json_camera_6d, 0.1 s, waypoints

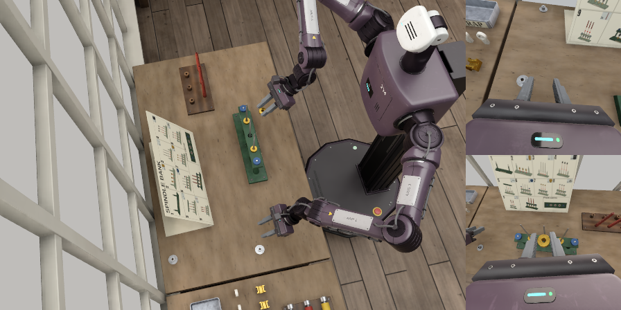R 109 -166 1649, -65 53 55, -38 -85 37, 26. L 113 279 1696, -67 44 60, -23 -89 40, 39. Base. Camera 1744, -2 -40 -92
{"right": {"position": [0.109, -0.166, 1.649], "rotation": [-0.665, -0.030, -0.747, -0.377, -0.849, 0.370], "gripper": 0.026}, "left": {"position": [0.113, 0.279, 1.696], "rotation": [-0.709, -0.129, -0.693, -0.226, -0.890, 0.397], "gripper": 0.039}, "base": [0.000, 0.000, 0.000]}

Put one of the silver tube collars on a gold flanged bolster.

{"right": {"position": [0.109, -0.167, 1.649], "rotation": [-0.664, -0.029, -0.747, -0.385, -0.844, 0.375], "gripper": 0.000}, "left": {"position": [0.106, 0.332, 1.692], "rotation": [-0.711, -0.152, -0.687, -0.201, -0.892, 0.405], "gripper": 0.039}, "base": [0.000, 0.000, 0.000]}
